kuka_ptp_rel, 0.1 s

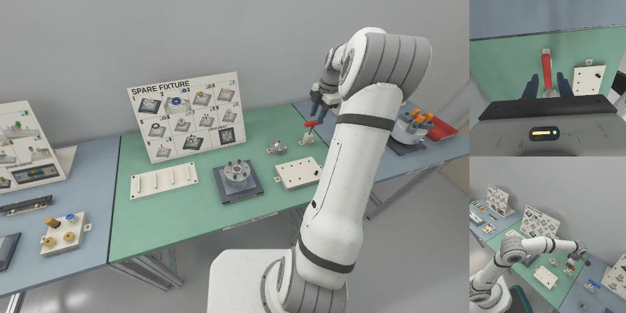R joints 18 33 82 0 65 55, 633 -182 997, -1 1 -100, -96 -29 0, 37. Torso joints 462. Camera 1 150 1489, 65 0 -76, 0 -100 0

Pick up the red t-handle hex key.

PTP_REL {A1 0.05, A2 0.24, A3 0.19, A4 0.00, A5 -0.42, A6 -0.05}
